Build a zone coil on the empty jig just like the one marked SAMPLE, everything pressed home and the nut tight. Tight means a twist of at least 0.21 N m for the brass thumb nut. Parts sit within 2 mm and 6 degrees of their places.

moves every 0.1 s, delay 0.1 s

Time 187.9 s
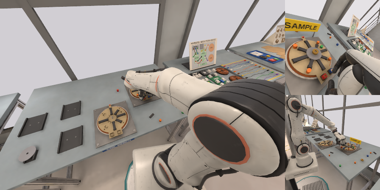C547 R505640371499600500567500575012t524543654i524590657m509562606r486557594l469556584e532532263 E492547

B515504500
hold
hold
hold
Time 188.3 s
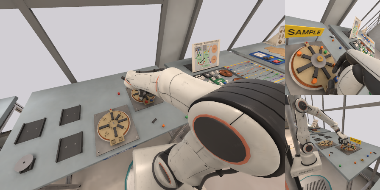C547 R505640371499600500567500575012t524543654i524590657m509562606r486557594l469556584e533532261 E492547

hold
R503498493500507500500
R505496484500516500500
R508496475500525500500
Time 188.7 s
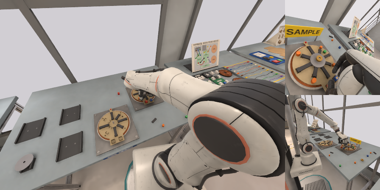C547 R506640369499600501572500570012t524543654i524590657m509562606r486557594l469556584e533532261 E492547

R510497469500532500500
R511500466499536500500
R512504465498537499500
R511507465498537499500
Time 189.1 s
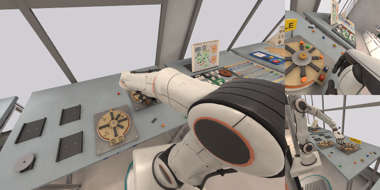C547 R509639358499600502594500535012t524543654i524590657m509562606r486557594l469556584e533532262 E492547

R511510465498537500500
R512512465498536500500
R512514465498536500500
R512517465498536500500
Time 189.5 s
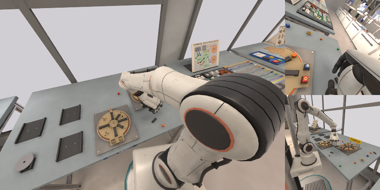C547 R515644341499600502597501474012t524543654i524590657m509562606r486557594l469556584e530532266 E492547

R511518468498534500500
R509515475498526500500
R506511483498517500500
R503506491498509500500
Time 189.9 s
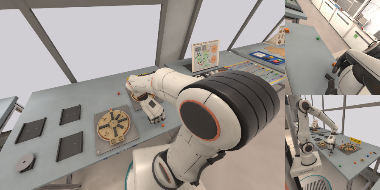C547 R519650330500600502578501438012t524543654i524590657m509562606r486557594l469556584e530532268 E492547

hold
hold
R501506500500500501500
R501512499500501501500
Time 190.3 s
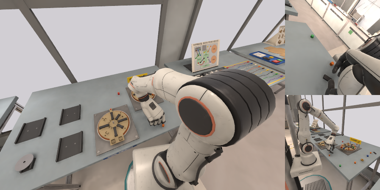C547 R519652328500600500573500432012t524543654i524590657m509562606r486557594l469556584e530532269 E492547

R501513499
R501511500
R501508500
R500505500
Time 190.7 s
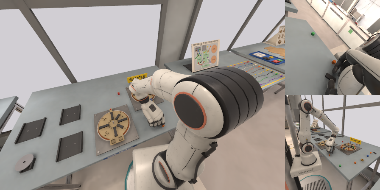C547 R519658328499600500573500431012t524543654i524590657m509562606r486557594l469556584e528533273 E492547

hold
hold
Rt500505500i500498500
R501500499t500508500i501496500
Rt500506500i501496500
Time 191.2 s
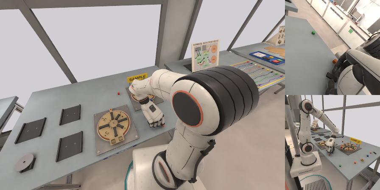C547 R519658328499600500573500431009t524545655i525589656m509562606r486557594l469556584e528533273 E492547

R500499500i500496501
Rt500501500i500496501
Rt500501500i500495500
Rt500502500i501495500
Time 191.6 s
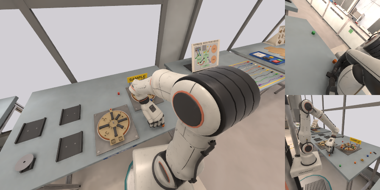C547 R519658328499600500573501431002t525550655i525584657m509562606r486557594l469556584e528533273 E492547

Rt500499500i500499500
Rt500503498i500496498m500500498r500500498l501500499
Rt501508496i501492496m500499495r500500496l501501496
Rt501511495i502490494r500500496
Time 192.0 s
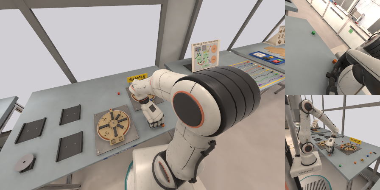C547 R519658328499600500573501431001t524550654i526582657m509562605r486557593l470556584e528533273 E492547

Rm500500495r500500496l501501496
Rt501512495i502489494m500500495r500500496l501501497
R501497500m500500496r500500496l501501497
R498493500500498501500m500500496r500501496l500501497
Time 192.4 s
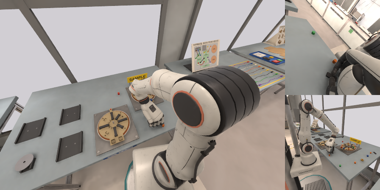C547 R519658328499600500573501431000t525551654i526581656m509562597r486557587l470557578e528533272 E492547

R492487499500494501500m500500496r500501496l500501497
R479481499500486500500m500500496r499501496l500501497
R464476499500475500500m500500496r499501497l500501497
R453475499500468500500
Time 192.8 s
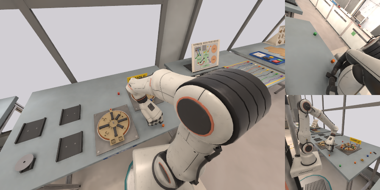C547 R513651328498600500582501443000t525551654i526581657m510562592r486558582l470559574e529532268 E492547

R448477498500464500500m500502498r500502498
R446481498500463500500
R445483498500463500500
R446486498500463501500m500501499r499502499l500500499
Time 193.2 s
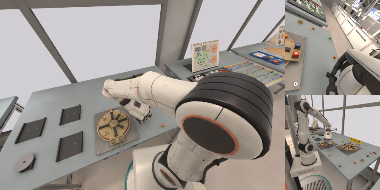C547 R493643327500600499599500487000t525551654i526581657m510563590r486559580l469559573e528532266 E492547

R446489498500463502500
R447492498500463502500
R446495498500463501500
R446499498500463502500
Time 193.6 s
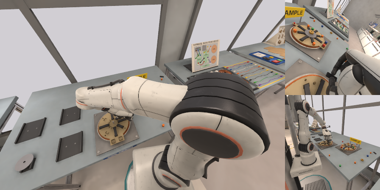C547 R467637326501600499588499547001t525551654i526581657m510564589r485561579l469559572e524532265 E492547

R447505498500463502500
R453512498500467502500
R462520498500473502500
R474521499500481503500
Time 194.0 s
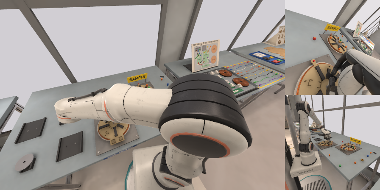C547 R445641325502600499554499584001t525551654i526581657m510564589r485561579l469559572e518533266 E492547

R486517500500489503500
R494510500500495502500
R498504500500498502500
hold
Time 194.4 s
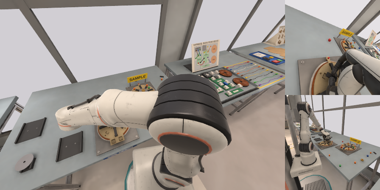C547 R439648324501600499541500591001t525551654i526581657m510564589r485561579l469559572e516534266 E492547

hold
R501501500501500501500
R500502500501499501500
R500503500
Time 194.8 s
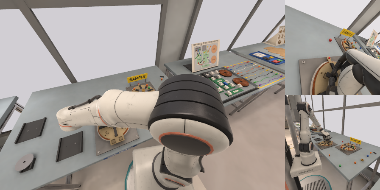C547 R439648325500600500540500592001t525551654i526581657m510564589r485561579l469559572e516533266 E492547

R501504500
R501505500
R501505500
R501504500
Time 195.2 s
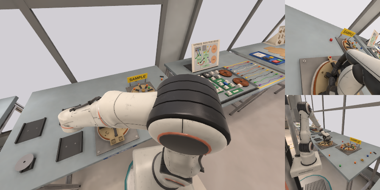C547 R439650325499600500540500592001t525551654i526581657m510564589r485561579l469559572e515534266 E492547

R501502500
R501501500
hold
hold
Rt501506497i501494497
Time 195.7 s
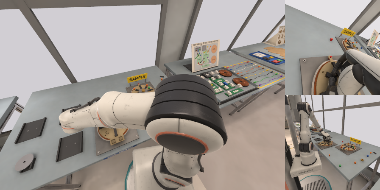C547 R439651325499600501540500592001t525551654i526581657m510564589r485561579l469559572e515534266 E492547

Rt500499500i500499500
R501500500i500501500
R501499500500500501500t500498500i500502500
R501497500t500498500i500503500
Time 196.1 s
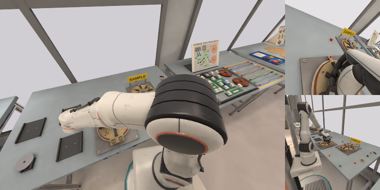C547 R439651325499600501540500592003t525549654i526582657m510564589r485561579l469559572e515534266 E492547

R501493500
R501486500m500498507r500499502l500499502
R501480500i500501500m500499508r500497509l501497508
R501476500m499500508r500498506l501498505
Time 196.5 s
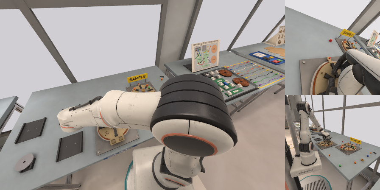C547 R439646325498600501540500592005t525548654i526585657m510563595r486559583l469558575e518533265 E492547

R501476500m499500508l501498508
R501485500m500499507r501498505l501499506
Rm500499505
Rr500498504l501500502
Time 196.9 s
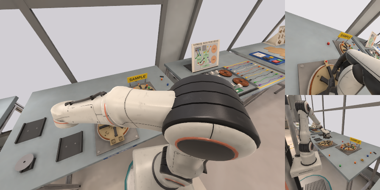C547 R439639325498600501540500592005t525548654i526585657m509562603r486557589l469555583e521533264 E492547

Rm500500502r500500503
B500499500
Rr500501502 B502492500
R501499500 B506478500
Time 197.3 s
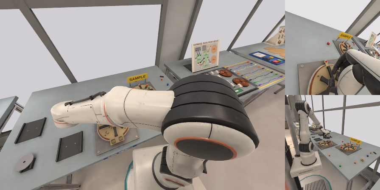C547 R439639325499600501540500592005t525548654i526585657m509562605r486557593l470555584e522533265 E492547

B510464500
B513453500
B514447501
B514446501
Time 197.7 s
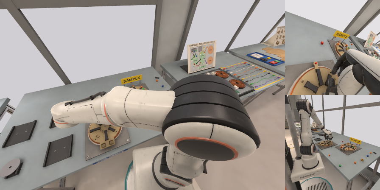C547 R439639325499600501540500592005t525548654i526585657m509562605r486557594l470555584e521533264 E492547

B514449500
B511459500
B508471500
B504486500
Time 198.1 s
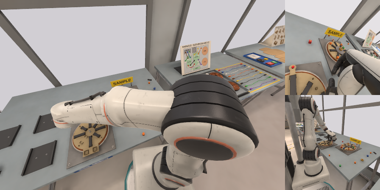C547 R438639325498600501540500592005t525548654i526585657m509562605r486557594l470555584e520533264 E492547

hold
hold
hold
hold
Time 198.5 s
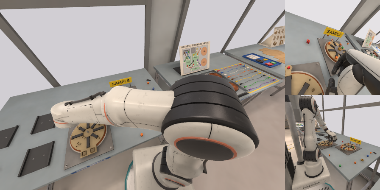C547 R439639325499600501540500592005t525548654i526585657m509562605r486557594l470555584e521533265 E492547

R508496510500496500500
R515493522500490500500
R524491536500484500500
R531491545500480500500
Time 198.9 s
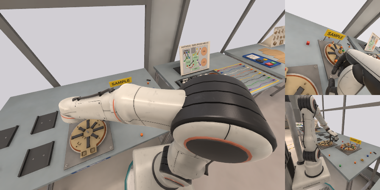C547 R444637333499600500527500596005t525548654i526585657m509562605r486557594l470555584e528532263 E492547

R535492550500479501500
R535493550501479501500
R533494548502479500500
R531495545502480500500
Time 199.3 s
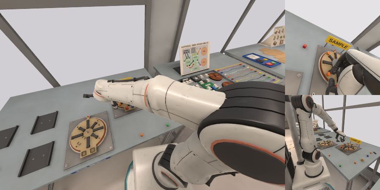C547 R458635355499600498494502600005t525548654i526585657m509562605r486557594l470555584e536532259 E492547

R528497540502483501500
R524498535502485501500
R521498531502487501500
R521498530502488500500
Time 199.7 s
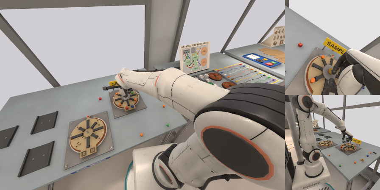C547 R467634370499600498470501595005t525548654i526585657m509562605r486557594l470555584e534532260 E492547

R521499529502488500500
R520500528502488501500
R520501528502489501500
R520502529501489500500
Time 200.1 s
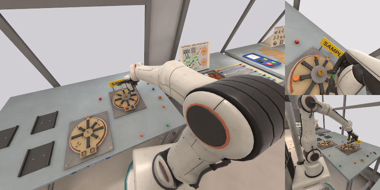C547 R476634383499600500453500588005t525548654i526585657m509562605r486557594l470555584e531532267 E492547

R520504529501488500500
R521505530501487500500
R523505533501485500500
R527507539500483501500
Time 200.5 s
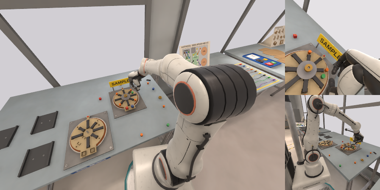C547 R484637396500600500436500577005t525548654i526585657m509562605r486557594l470555584e530534281 E492547

R530509543500481501500
R532511547501479500500
R532512547501479500500
R531513545501480501500
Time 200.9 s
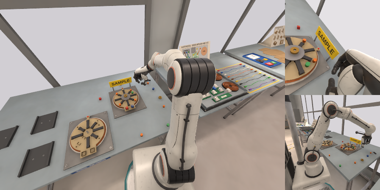C547 R497641417500600500416500553005t525548654i526585657m509562605r486557594l470555584e532544306 E492547

R529513542501482501500
R525512537501484500500
R522511532500486500500
R520511529500487500500
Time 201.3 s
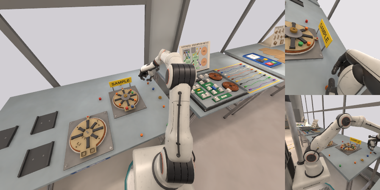C547 R508646433500600500405500530005t525548654i526585657m509562605r486557594l470555584e537562327 E492547

R516510523501490500500
R511508516501493499500
R505503508
R501501502
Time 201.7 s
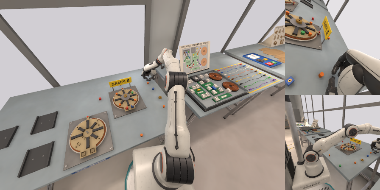C547 R513650441500600500402500519005t525548654i526585657m509562605r486557594l470555584e539577337 E492547

hold
R500499499500500500500
hold
hold
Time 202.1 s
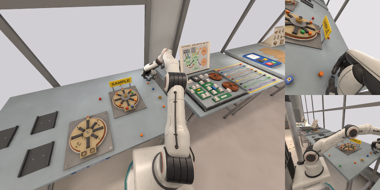C547 R513650441500600500402500519005t525548654i526585657m509562605r486557594l470555584e540577337 E492547

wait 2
R499499498
hold
R499498498
hold
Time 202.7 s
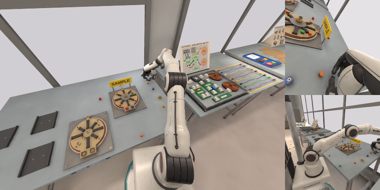C547 R513650441500600500402500519005t525548654i526585657m509562605r486557594l470555584e539576337 E492547

hold
hold
R500505499
R500510499
R500513499501501500500
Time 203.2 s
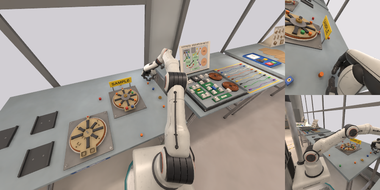C547 R513652441500600500402500519005t525548654i526585657m509562605r486557594l470555584e539577337 E492547

R500511499
R500508498
R500506500
R501503502
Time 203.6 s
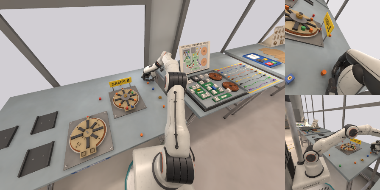C547 R513656441500600501402500520005t525548654i526585657m509562605r486557594l470555584e539577337 E492547

R501501505
R502499508
R502499510
R503497509
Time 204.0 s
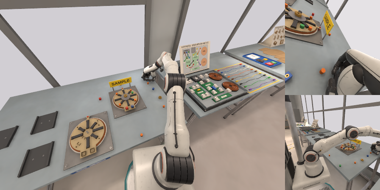C547 R513657444500600501402500520005t525548654i526585657m509562605r486557594l470555584e540582340 E492547

R502495507
R501490503
R500486499
R500485497
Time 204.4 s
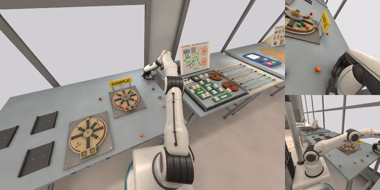C547 R514654446500600501402500520005t525548654i526585657m509562605r486557594l470555584e540585341 E492547

R500487497
R500492498
hold
hold
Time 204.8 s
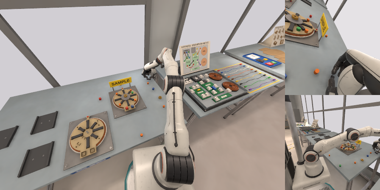C547 R514650446500600501402500520005t525548654i526585657m509562605r486557594l470555584e540584341 E492547

hold
R504497501500505500500t500495500i499505500
R510494504500511500500
R517492507500518501500i499504500
